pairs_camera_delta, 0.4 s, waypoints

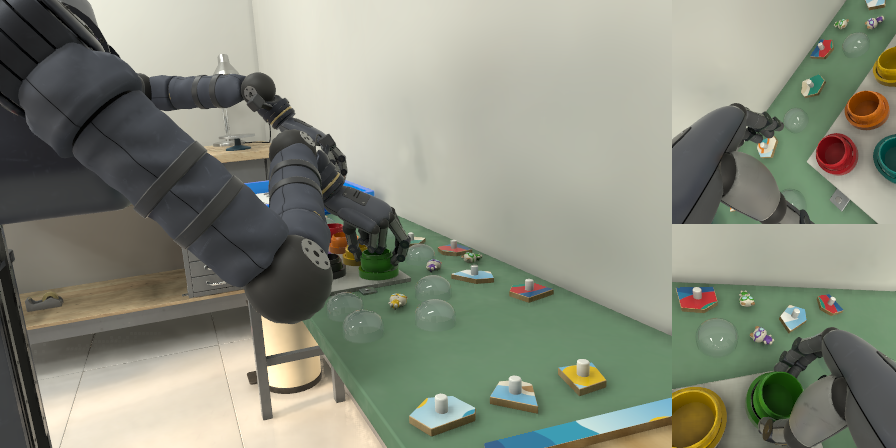R 70 51 918, 17 86 48, 94 0 -35, 47, tips 16 14 124, 24 75 125, 6 77 125, -10 43 56, -22 42 51. L -48 -97 1182, 8 97 22, -99 5 15, 96, tips 15 12 123, 21 -106 124, 4 -106 125, -13 -107 122, -28 -104 102. Base. Camera 301, -8 -97 -22

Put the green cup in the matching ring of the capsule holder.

R: position x=+1 y=+6 z=+2 rotation rx=+0.0 ry=+0.1 rz=+0.0 grip=-15 thumb thumb_x=+0 thumb_y=+16 thumb_z=-2 index index_x=-1 index_y=-7 index_z=-1 middle middle_x=+0 middle_y=-6 middle_z=-2 ring ring_x=+0 ring_y=+0 ring_z=+0 little little_x=+0 little_y=+0 little_z=+0 | L: position x=+0 y=+0 z=+0 rotation rx=+0.4 ry=-0.1 rz=+0.1 | base forward=+0 left=+0 turn_left=+0.1
